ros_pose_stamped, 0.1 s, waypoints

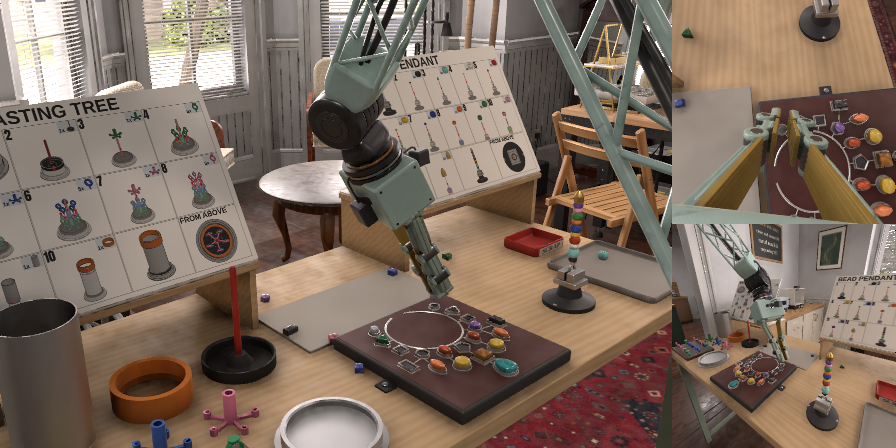R 716 -351 71, -12 -46 -88, -97 26 0, 12. Base. Camera 7 457 559, 72 -60 -34, -65 -76 -2
pose: {position: {x: 0.7161, y: -0.3505, z: 0.0708}, orientation: {x: 0.591, y: -0.769, z: 0.149, w: 0.193}}
gripper: {position: 0.0117}
base: {forward: 0.0000, left: 0.0000, turn_left: 0.000}

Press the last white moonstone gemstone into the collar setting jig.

pose: {position: {x: 0.7165, y: -0.3513, z: 0.0700}, orientation: {x: 0.593, y: -0.767, z: 0.148, w: 0.194}}
gripper: {position: 0.0068}
base: {forward: -0.0001, left: -0.0002, turn_left: 0.000}
